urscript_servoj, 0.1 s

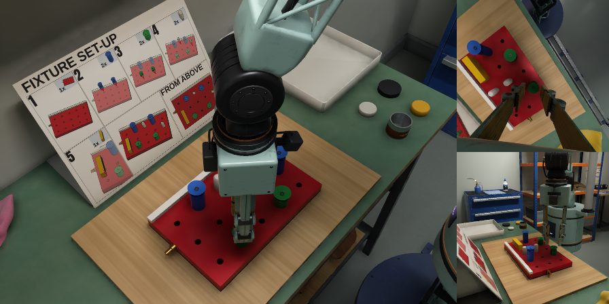R joints -50 30 127 0 23 2, 410 451 113, 0 1 -100, -74 67 0, 45. Torso joints 155. Camera 129 766 823, 45 -45 -77, -72 -69 -1
servoj([-0.8706, 0.5177, 2.2171, -0.0005, 0.3999, 0.0410])
rq_move(190)
set_torso([0.155])

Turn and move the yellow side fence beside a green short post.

servoj([-0.8253, 0.4694, 2.2045, 0.0038, 0.4617, -0.1564])
